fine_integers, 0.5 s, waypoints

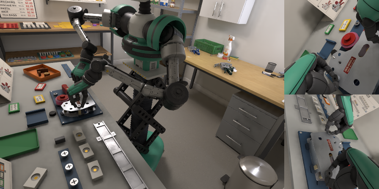R 377 -14 57, 5 -2 -100, 74 67 2, 7, tips 15 32 124, 15 62 125, 7 45 62, -10 42 56, -22 42 51. L 449 133 59, 1 7 -100, -88 48 3, 6, tips 15 -33 124, 15 -62 125, 6 -45 62, -10 -43 56, -22 -42 51. Base. Camera 632 815 537, -54 -67 -51, -81 58 10
37730,-1424,5687,12568,28239,-6,673,1519,3191,12382,1535,6200,12508,682,4528,6240,-994,4241,5593,-2174,4167,5109,44919,13293,5874,-15740,26621,888,550,1516,-3267,12434,1539,-6170,12505,642,-4464,6243,-1031,-4278,5582,-2195,-4199,5073,0,0,0

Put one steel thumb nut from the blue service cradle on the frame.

37730,-1424,5487,16772,25947,-120,0,1623,4459,12005,1732,4932,12105,680,4532,6235,-1008,4230,5602,-2081,4038,5235,45041,13285,5755,-11438,28656,837,0,1722,-4643,12004,1738,-4989,12162,638,-4470,6241,-1053,-4308,5572,-2139,-4151,5109,-13,-22,-9
